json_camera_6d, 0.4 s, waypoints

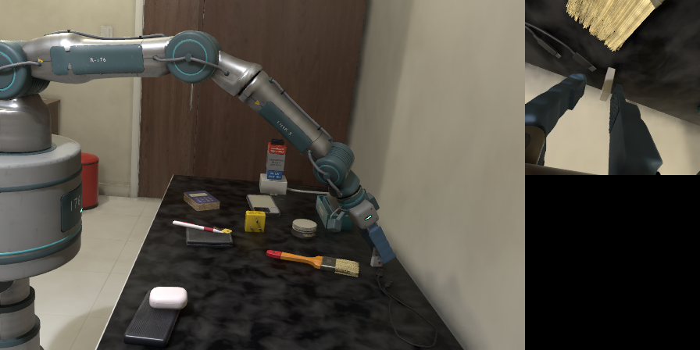R 274 174 1154, 47 80 38, -24 -29 92, 42. Base. Camera 1309, 10 -96 -27
{"arm": {"position": [0.274, 0.174, 1.154], "rotation": [-0.846, 0.530, -0.055, -0.244, -0.293, 0.925], "gripper": 0.042}, "base": [0.000, 0.000, 0.000]}

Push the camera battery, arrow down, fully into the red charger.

{"arm": {"position": [0.276, 0.176, 1.150], "rotation": [-0.846, 0.530, -0.055, -0.243, -0.293, 0.925], "gripper": 0.002}, "base": [0.000, 0.000, 0.000]}
